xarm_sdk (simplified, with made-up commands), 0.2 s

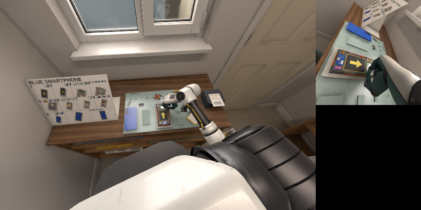R 391 -253 49, -1 -1 -100, 64 77 -2, 0, tips 18 39 106, 19 53 108, 6 44 66, -10 41 59, -21 41 53. Base. Camera 64 -32 708, 49 -21 -85, -39 -92 0
arm.set_servo_cartesian([390.6, -253.2, 48.6, -179.0, -0.1, 140.5])
arm.set_gripper_position(0)
arm.move_thumb(17.6, 39.2, 106.1)
arm.move_index(19.3, 53.0, 108.0)
arm.move_middle(6.4, 43.8, 66.1)
arm.move_ring(-9.6, 40.9, 59.1)
arm.move_little(-21.2, 40.9, 53.3)
base.move(0.0, 0.0, 0.0)

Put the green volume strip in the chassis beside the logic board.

arm.set_servo_cartesian([381.3, -245.6, 48.3, -179.5, -0.2, 150.5])
arm.move_thumb(17.6, 41.5, 104.8)
arm.move_index(19.9, 49.4, 105.9)
arm.move_middle(6.4, 43.8, 66.0)
arm.move_ring(-9.7, 41.0, 59.0)
arm.move_little(-20.8, 40.9, 53.1)
